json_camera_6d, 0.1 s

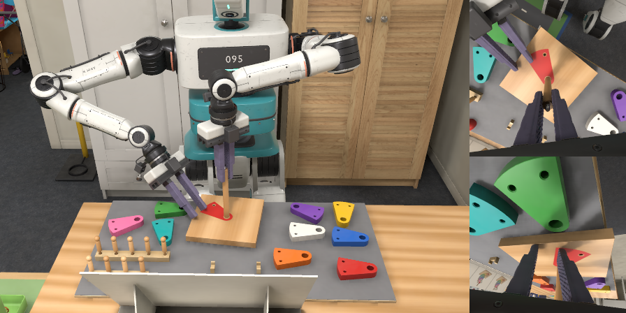R -106 150 1332, 60 80 4, 56 -45 70, 32. L -26 49 1254, 1 84 54, 81 -33 49, 14. Base. Camera 1681, -1 -85 -53
{"right": {"position": [-0.106, 0.150, 1.332], "rotation": [-0.578, 0.393, 0.716, 0.557, -0.451, 0.697], "gripper": 0.032}, "left": {"position": [-0.026, 0.049, 1.254], "rotation": [-0.593, -0.425, 0.684, 0.805, -0.328, 0.494], "gripper": 0.014}, "base": [0.000, 0.000, 0.000]}

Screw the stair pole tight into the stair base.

{"right": {"position": [-0.106, 0.151, 1.333], "rotation": [-0.579, 0.389, 0.716, 0.557, -0.452, 0.696], "gripper": 0.032}, "left": {"position": [-0.027, 0.049, 1.256], "rotation": [-0.119, -0.530, 0.840, 0.993, -0.077, 0.092], "gripper": 0.000}, "base": [0.000, 0.000, 0.000]}
